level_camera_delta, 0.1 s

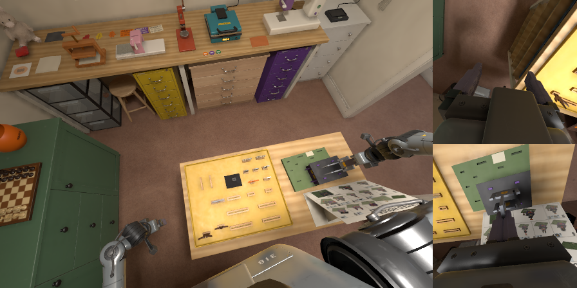R 666 779 202, 0 100 0, 97 1 23, 5. L -308 893 -98, 0 100 0, 89 0 45, 93. Base. Head -23 69. Camera 1051, 0 93 36, 100 0 0

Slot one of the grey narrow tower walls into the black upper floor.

R528516507501496499495 L500500500 B500500500
